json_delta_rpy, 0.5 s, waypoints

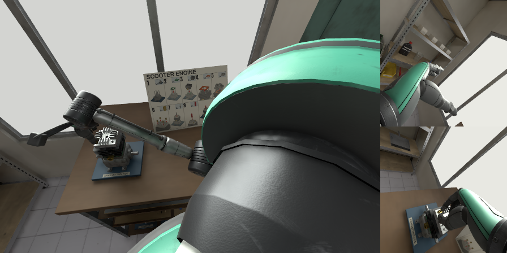R 508 -134 221, 5 -1 -100, 100 -6 5, 1, tips 15 35 123, 16 59 124, 6 43 71, -10 40 64, -21 39 57. L 401 388 520, 63 -77 -9, -78 -61 -14, 96, tips 15 12 123, 21 -106 124, 4 -106 125, -13 -107 122, -28 -104 102. Base. Head -54 48. Camera 46 -64 643, 39 -55 -74, -81 -58 0

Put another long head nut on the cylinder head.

{"right": {"position": {"x": -7.7, "y": -11.5, "z": 0.6}, "rotation": {"roll": 0.1, "pitch": -1.7, "yaw": -0.5}, "grip": 0.11, "thumb": {"thumb_x": -0.3, "thumb_y": -7.4, "thumb_z": 2.1}, "index": {"index_x": -1.5, "index_y": 6.4, "index_z": 2.3}, "middle": {"middle_x": -0.1, "middle_y": -0.1, "middle_z": 2.8}, "ring": {"ring_x": 0.0, "ring_y": 0.0, "ring_z": 2.5}, "little": {"little_x": 0.5, "little_y": -0.4, "little_z": 2.6}}, "left": {"position": {"x": 0.3, "y": -0.5, "z": 0.0}}, "base": {"forward": 0.0, "left": 0.1, "turn_left": 0.0}}
